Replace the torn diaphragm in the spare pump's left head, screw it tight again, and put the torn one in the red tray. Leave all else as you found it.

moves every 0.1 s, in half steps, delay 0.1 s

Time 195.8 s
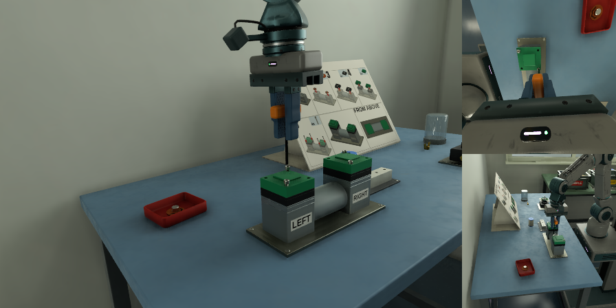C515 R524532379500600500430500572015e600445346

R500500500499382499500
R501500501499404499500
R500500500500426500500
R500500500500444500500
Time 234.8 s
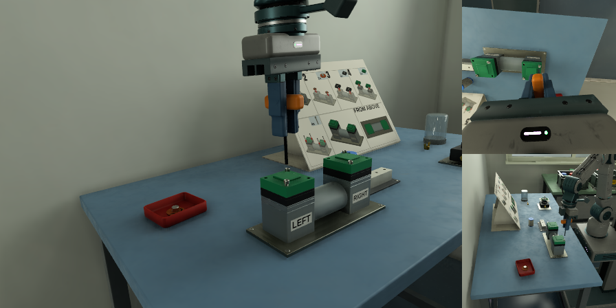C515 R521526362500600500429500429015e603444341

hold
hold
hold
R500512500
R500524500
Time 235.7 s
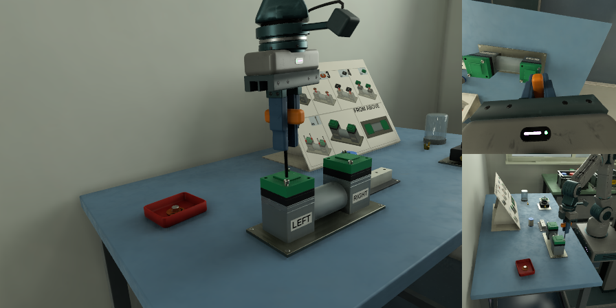C515 R521532362500600499432500427015e602444342

R500508500
R500508500
hold
hold
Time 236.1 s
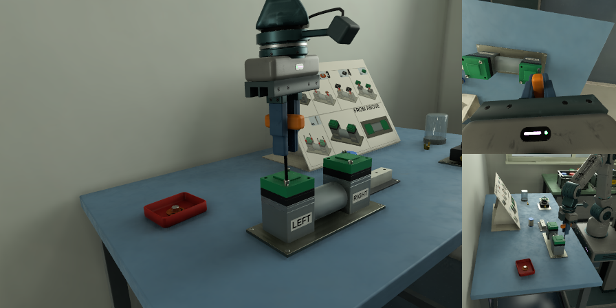C515 R521533362500600500432500427015e601444342

hold
R500502500500546500500
R500502500500592500500
R500502500500620500500
R500502500501622499500
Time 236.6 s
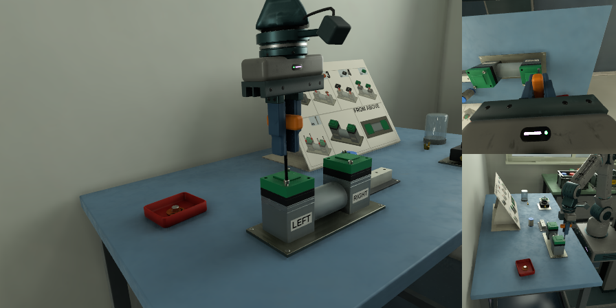C515 R521533362500600500414500449015e601444342

R500502500501622499500
R500502500500622500500
R501502499501622501500
R501502499501622501500
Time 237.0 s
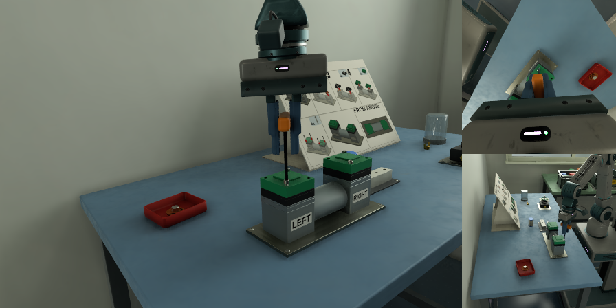C515 R521533362500600500405500530015e601444341

R500502500500622500500
R500502500500624500500
R500502500500622500500
R500502500500622500500
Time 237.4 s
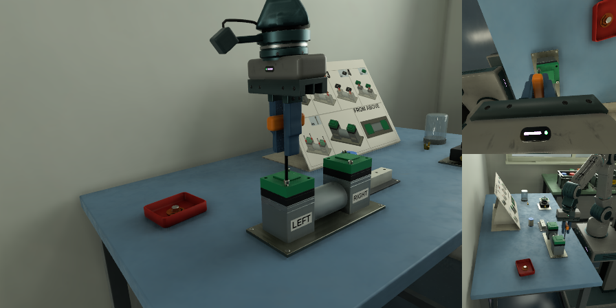C515 R521533362500600500458500591015e601444340

R500502500500622500500
R500502500500622500500
R500502500500622500500
R500502500500622500500
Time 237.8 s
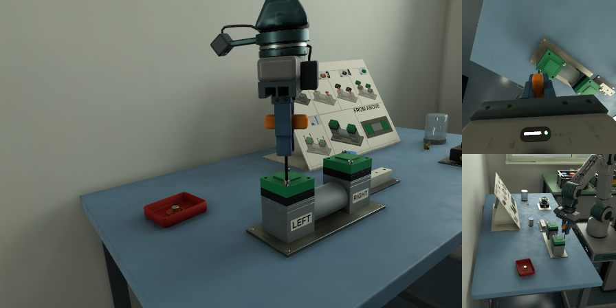C515 R521533362500600500540500592015e600444340

R500502500500622500500
R500502500501620501500
R500502500501622501500
R500502500500622500500
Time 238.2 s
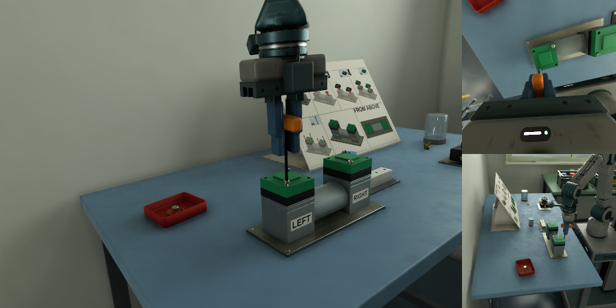C515 R521533362500600500595500532015e600444339

R500502500500622500500
R500502500500620500500
R500502500501620501500
R500502500500618500500
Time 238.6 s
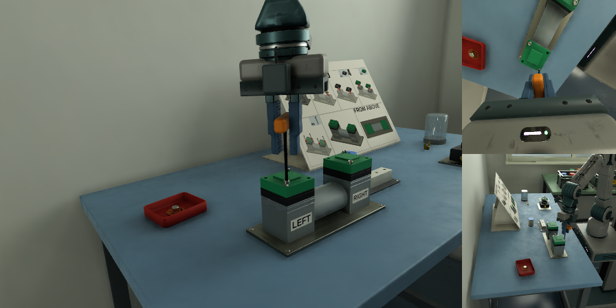C515 R521533362500600500587500451015e600444339

R500502500500602500500
R500502500500580500500
R501502499501546499500
hold
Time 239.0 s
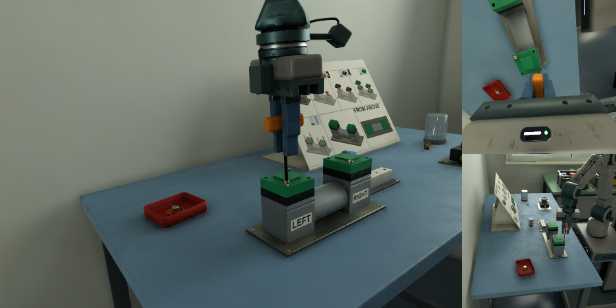C515 R521533362500600499534500406015e600444338

R500500500500502500500
hold
hold
R500494500500488500500
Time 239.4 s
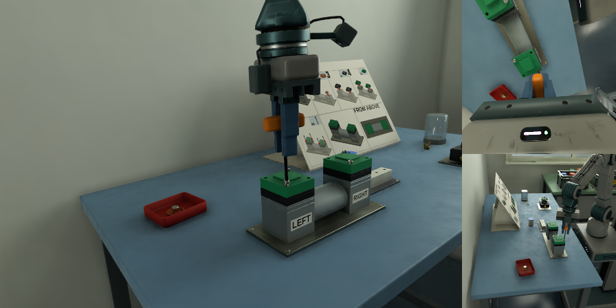C515 R521533362500600500527500404015e600444338

R500488500500472500500
R500488500500436500500
R500494500499404499500
R500498500499384499500
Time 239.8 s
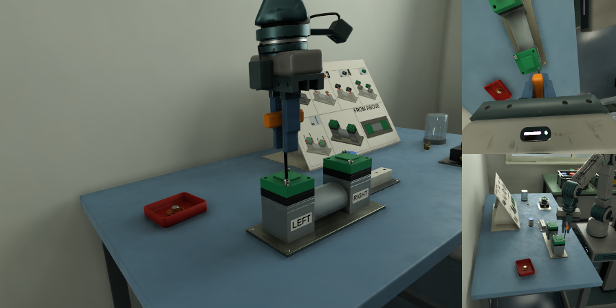C515 R521532362500600500546500411015e601444338

R500500500499380499500
R500500500499378501500
R501500499497378500500
R500500500499380499500
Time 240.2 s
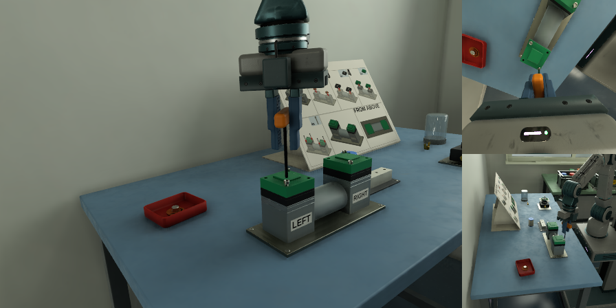C515 R521532362500600500596500472015e601444339

R500500500500380500500
R500500500500380500500
R503500500499378499500
R500500500499378499500
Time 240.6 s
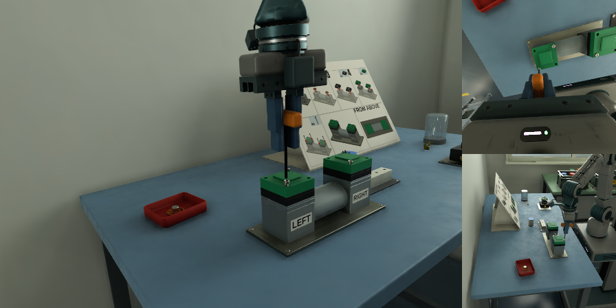C515 R521532362500600500585500552015e601444339

R499500501499378499500
R500500500499378501500
R500500500499378501500
R500500500500380500500
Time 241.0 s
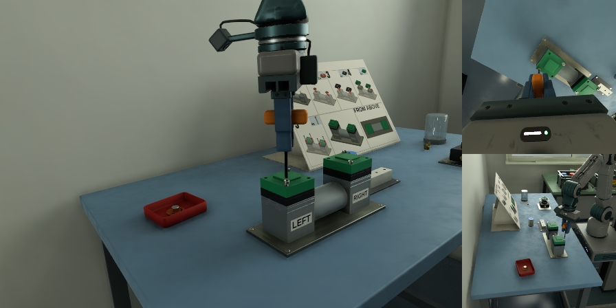C515 R521532362500600500518500598015e601444340

R500498500500380500500
R500500500499378499500e498500496
R501500501499378499500
R500500500500378500500
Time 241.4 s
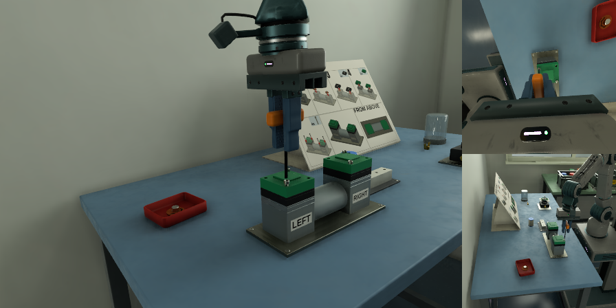C515 R521532362500600500439500579015e601444340

R501500501500380500500
R500498500499378501500
R500500500499378499500
R500500500500380500500
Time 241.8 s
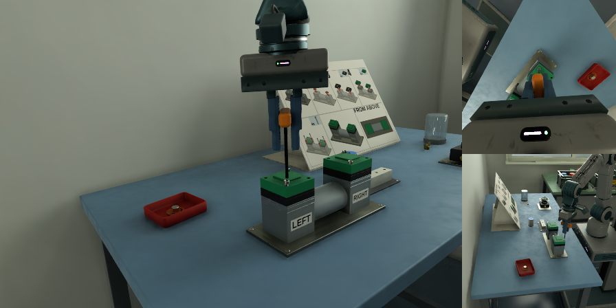C515 R521532362500600500400500508015e601444340

R501500501500386500500
R500500500499410501500
R500504500499438499500
R500510500499464499500
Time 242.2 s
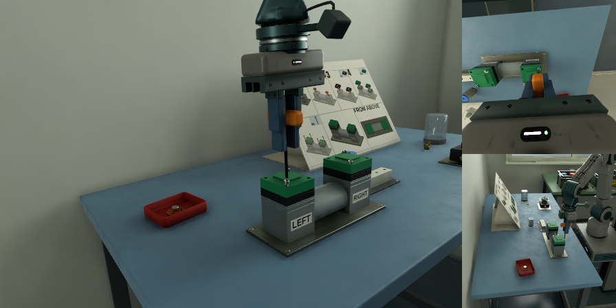C515 R521532362500600500422500437015e601444341

R500512500500478500500
R500508500
hold
hold
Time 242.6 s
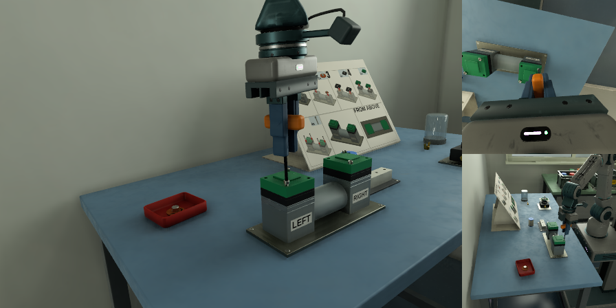C515 R521533362500600500435500424015e601444341

R500504500500546500500
R500504500500592500500
R500504500500620500500
R500502500500624500500
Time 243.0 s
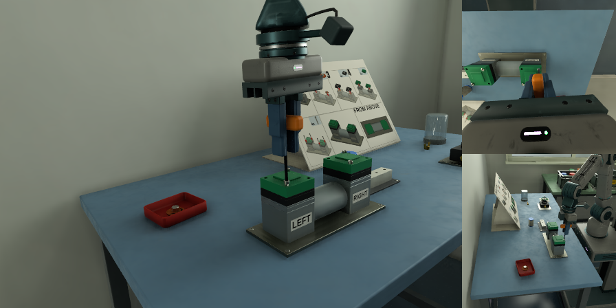C515 R521533362500600500417500445015e601444341

R500502500500624500500
R500502500500624500500
R500502500500622500500
R500502500501622499500
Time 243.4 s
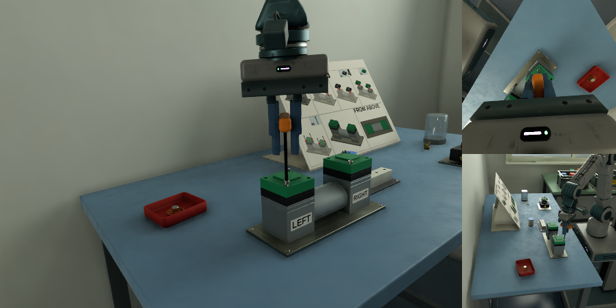C515 R521533362500600500403500525015e600444340

R500502500501622499500
R500502500501624501500
R501502499501624501500
R500502500501622501500
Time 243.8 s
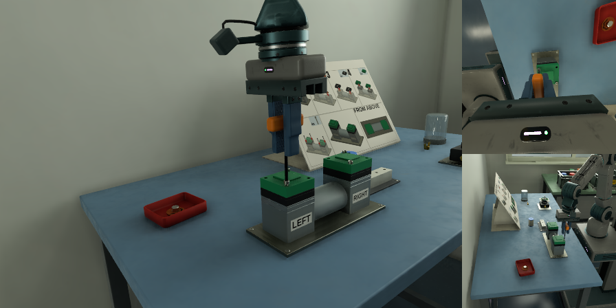C515 R521533362500600500454500589015e600444340

R500502500500622500500
R500502500500622500500
R500502500500622500500
R500502500500622500500
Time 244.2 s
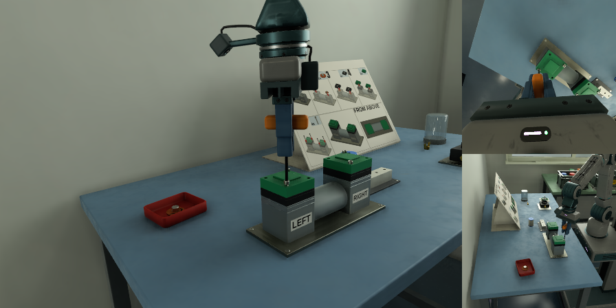C515 R521533362500600500536500593015e600444339

R500502500500622500500
R500502500500618500500
R500502500501608501500
R500502500501594501500
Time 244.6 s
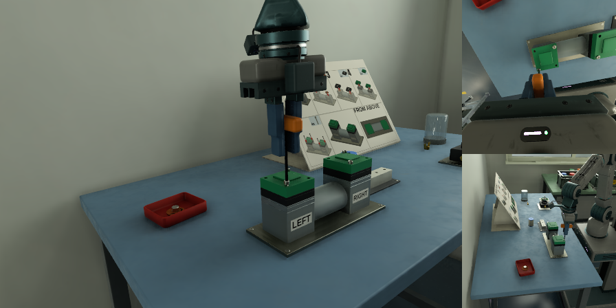C515 R521533362500600500593500537015e600444339

R500502500500578500500
R500502500500562500500
R500502500500538500500
hold
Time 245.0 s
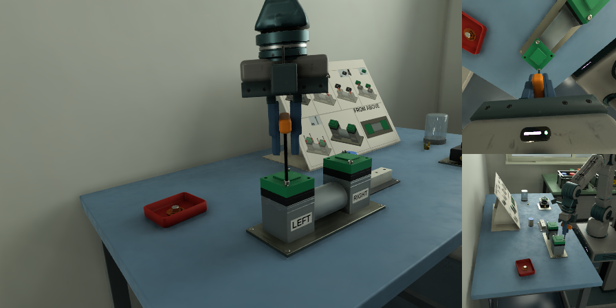C515 R521533362500600500598500481015e600444338

hold
hold
R500494500500488500500
R500488500500470500500
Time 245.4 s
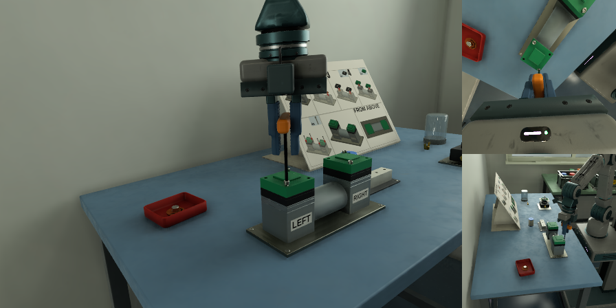C515 R521533362500600500597500474015e600444338

R500486500500436500500
R500494500500402500500
R500500500499382499500
R500500500499380499500
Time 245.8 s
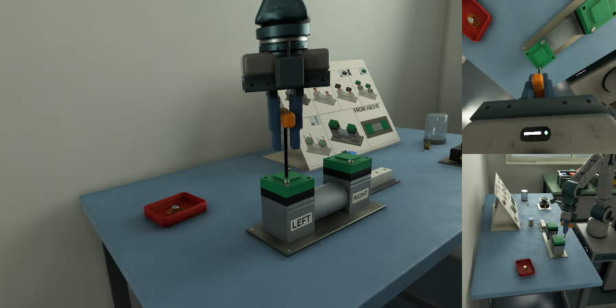C515 R521532362500600500599500514015e601444338

R500500500499380499500
R500500500500380500500
R500500500499378499500
R500498500499378499500
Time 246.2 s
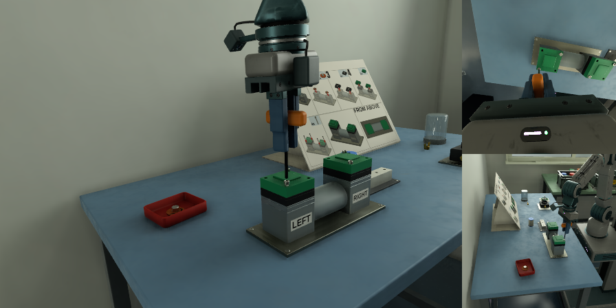C515 R521532362500600500556500583015e601444339

R500500500497378500500
R500500500499380501500
R501500501500380500500
R500500500500378500500
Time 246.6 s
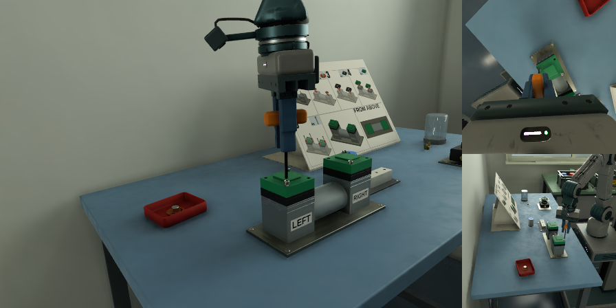C515 R521532362500600500476500597015e601444340

R500500500499378499500
R500500500499378499500
R501500501500378500500
R500500500499378501500
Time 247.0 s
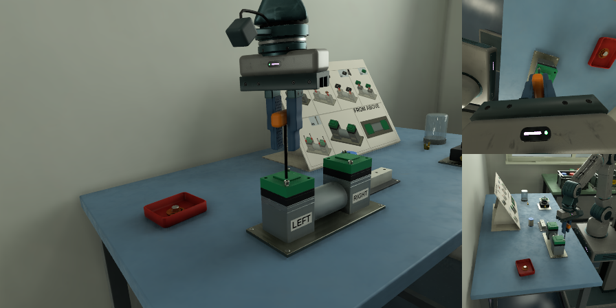C515 R521532362501600500412501547015e601444340

R500498500499380501500
R500498500499384499500
R500500500500402500500
R500500500500426500500
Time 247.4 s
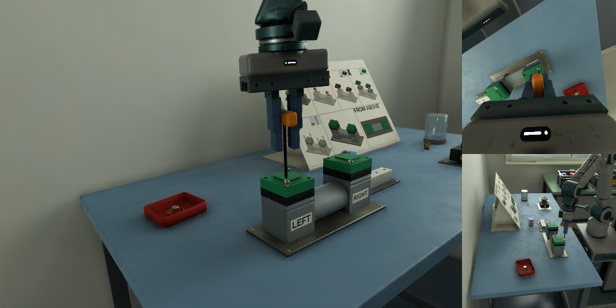C515 R521532362500600500405500467015e601444341

R501502501500444500500
R501502501500454500500
R500510500499468499500
R501512499500480500500
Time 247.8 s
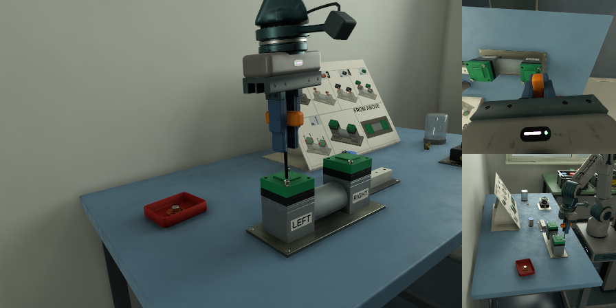C515 R521532362500600500429500430015e601444341

R500510500500490500500
hold
hold
R500502500500546500500
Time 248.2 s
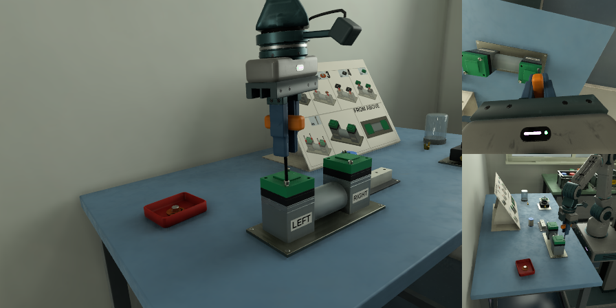C515 R521533362500600500436500423015e601444342

R500502500500594500500
R500502500500620500500
R500502500500622500500
R500502500501622501500
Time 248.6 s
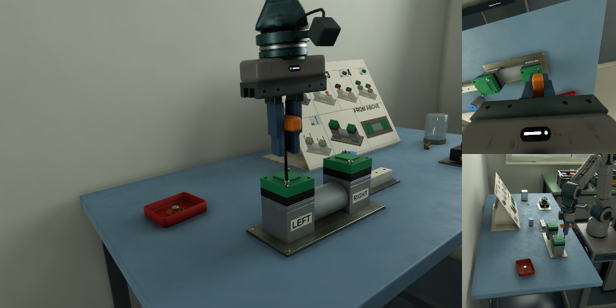C515 R521533362500600500407500464015e601444341

R500502500501622501500
R500502500500622500500
R500502500500622500500
R500502500500622500500
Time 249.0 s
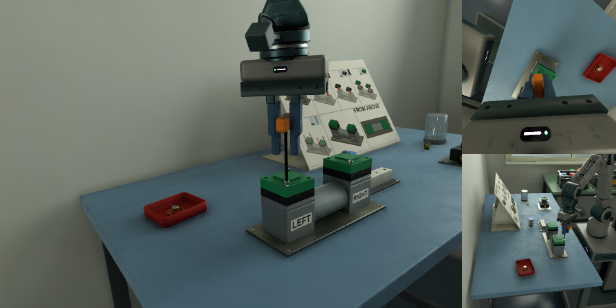C515 R521533362500600500411500545015e601444340

R500502500500622500500
R500502500500622500500
R500502500500622500500
R500502500501622499500
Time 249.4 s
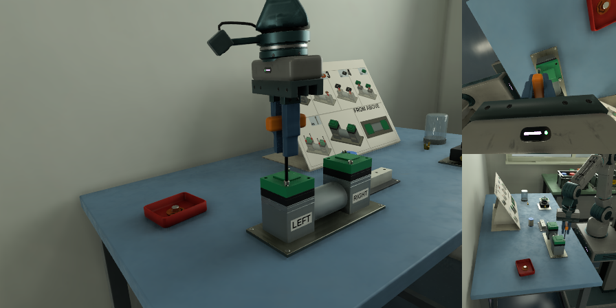C515 R521534362500600500474500597015e600444340

R500502500500622500500
R500502500500622500500
R500502500501622501500
R500502500500620500500
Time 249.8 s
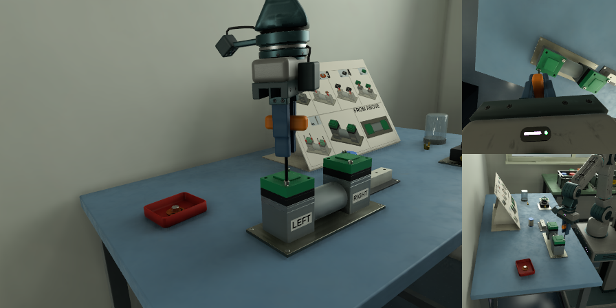C515 R521534362500600500554500584015e600444339

R500502500500618500500
R500502500500608500500
R500502500503594500500
R500502500500578500500
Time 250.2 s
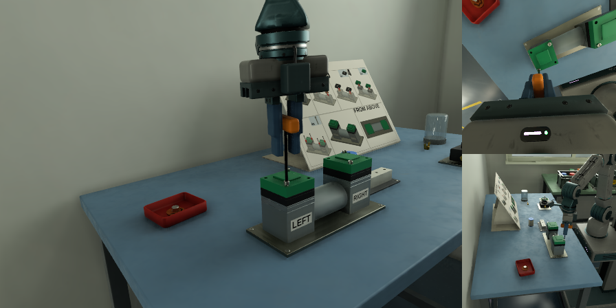C515 R521534362500600500598500519015e600444339

R500502500500562500500
R500502500500538500500
hold
hold
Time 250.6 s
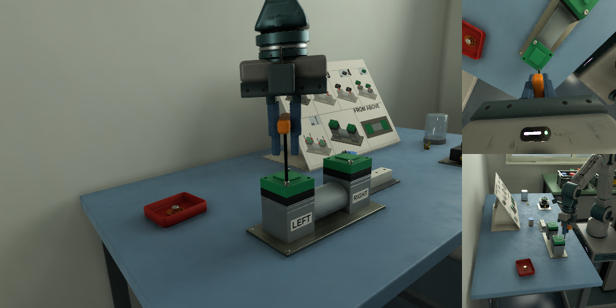C515 R521534362500600500597500476015e600444339

hold
R500494500500488500500
R500488500500470500500
R500486500500436500500
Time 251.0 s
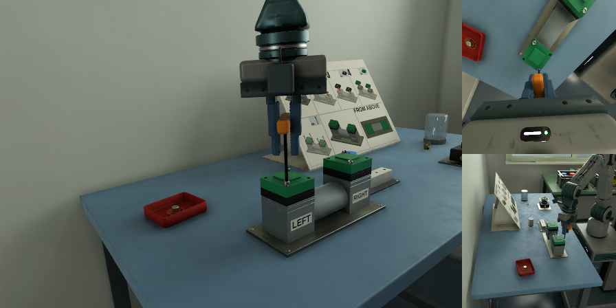C515 R521533362500600500597500477015e600444339

R500494500499402501500
R500500500499384499500
R500500500499380499500
R500500500499380499500
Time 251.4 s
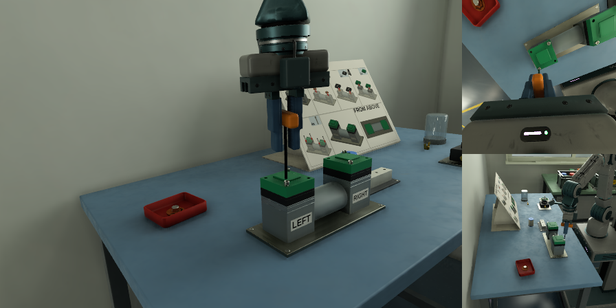C515 R521532362500600500594500534015e601444339

R500500500500378500500
R501500501500378500500
R500498500500378500500
R500500500499380499500e498500496
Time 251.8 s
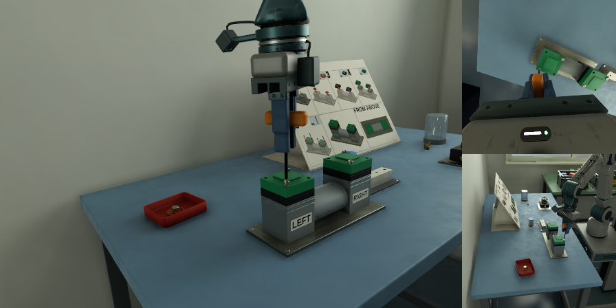C515 R521532362500600500538500593015e601444339

R500500500499378499500
R501500499499378499500
R501500501500378500500
R500500500499380501500
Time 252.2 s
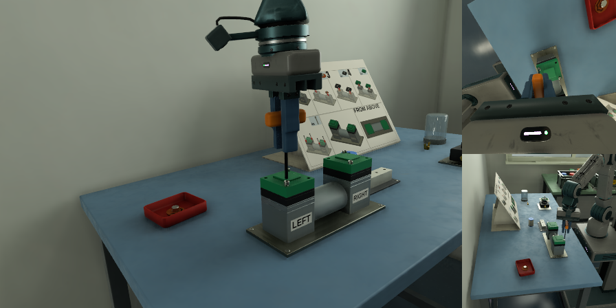C515 R521532362501600500456500590015e600444339

R499500499497380500500
R500500500499378499500
R500500500500378500500
R501500501500378500500
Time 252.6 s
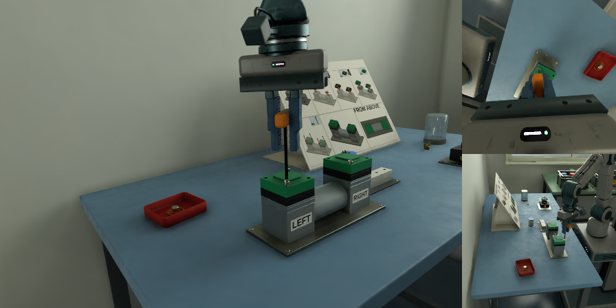C515 R521532362500600500404501528015e601444340

R501498501500382500500
R500500500499402499500
R500500500499426501500
R500502500499446501500
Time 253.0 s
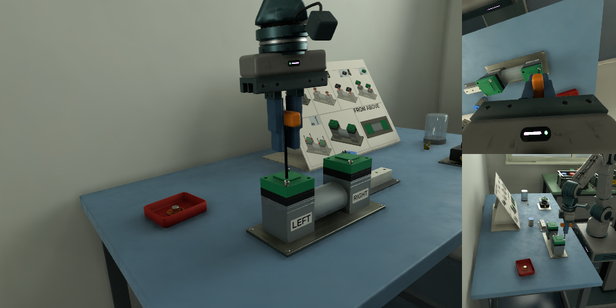C515 R521532362500600500412500452015e601444340

R501502501500456500500
R500508500500468500500
R500512500500478500500
R500510500
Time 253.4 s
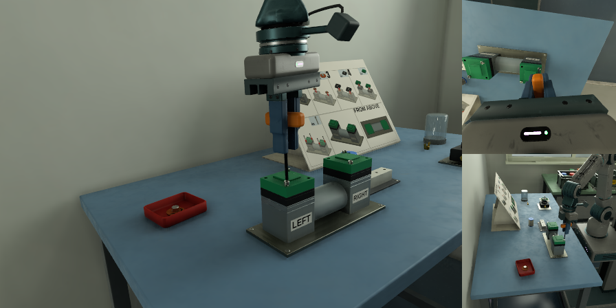C515 R521533362500600500432500427015e601444341

R500504500
hold
hold
R500502500500546500500
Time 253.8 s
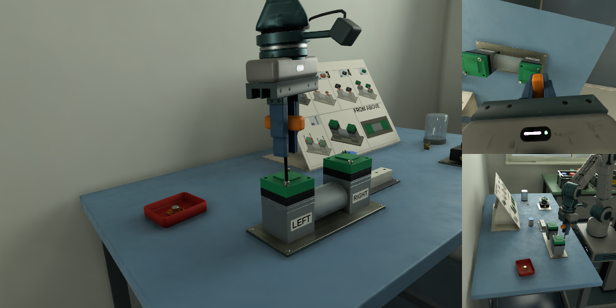C515 R521534362500600500436500424015e601444341

R500502500500592500500
R500502500500620500500
R500502500500622500500
R500502500500624500500
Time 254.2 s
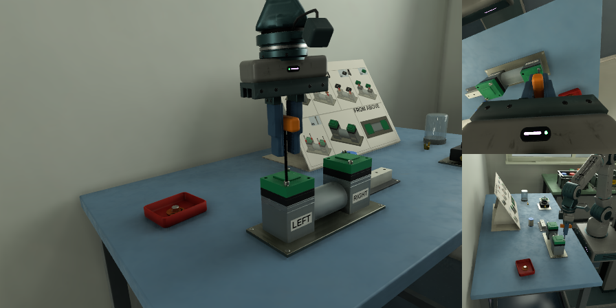C515 R521534362500600500404500473015e601444340

R500502500501622499500
R500502500501622499500
R500502500500622500500
R501502499501622501500
